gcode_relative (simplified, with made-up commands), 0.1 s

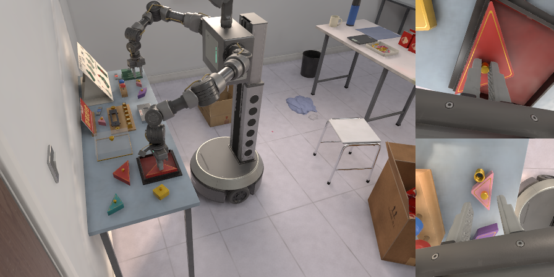R 529 -391 80, 0 0 -100, -97 -26 0, 37. L 574 514 55, 1 0 -100, 19 -98 1, 12. Base. Camera 709 1597 1096, -25 -73 -63, -95 33 0

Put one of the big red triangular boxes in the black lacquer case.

T2 G91 G1 X0.0 Y0.1 Z-1.4 A0.0 B0.0 C0.0 S0.0
